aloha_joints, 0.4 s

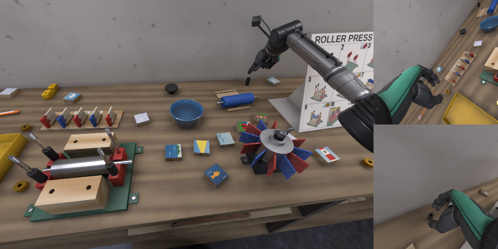R joints 88 37 -60 48 47 -62 64, 768 -382 86, 27 25 -93, 68 -73 0, 29, tips 15 25 125, 23 69 126, 6 69 125, -10 40 66, -22 39 60. L joints 74 77 -28 88 93 -92 -16, 498 448 243, -1 0 -100, -90 43 1, 28, tips 15 -26 124, 24 -68 125, 6 -69 126, -10 -40 66, -21 -39 60. Torso joints 202. Base. Head -7 36. Camera 163 -10 391, 69 -10 -71, -12 -99 2
[1.300, 1.339, -0.484, 1.539, 1.627, -1.604, -0.274, 0.29, 0.015, -0.026, 0.124, 0.024, -0.068, 0.125, 0.006, -0.069, 0.126, -0.010, -0.040, 0.066, -0.021, -0.039, 0.060, 1.532, 0.638, -1.041, 0.832, 0.815, -1.088, 1.124, 0.30, 0.015, 0.025, 0.125, 0.023, 0.069, 0.126, 0.006, 0.069, 0.125, -0.010, 0.040, 0.066, -0.022, 0.039, 0.060, 0.202, 0.000, 0.000, 0.000, -0.121, 0.621]

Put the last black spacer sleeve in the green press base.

[1.301, 1.337, -0.485, 1.538, 1.626, -1.604, -0.274, 0.30, 0.015, -0.025, 0.124, 0.024, -0.068, 0.125, 0.006, -0.069, 0.126, -0.010, -0.040, 0.066, -0.021, -0.039, 0.060, 1.521, 0.602, -1.041, 0.759, 0.810, -1.040, 1.102, 0.34, 0.015, 0.023, 0.125, 0.023, 0.071, 0.126, 0.006, 0.071, 0.125, -0.010, 0.040, 0.066, -0.021, 0.039, 0.059, 0.202, 0.000, 0.000, 0.000, -0.123, 0.621]
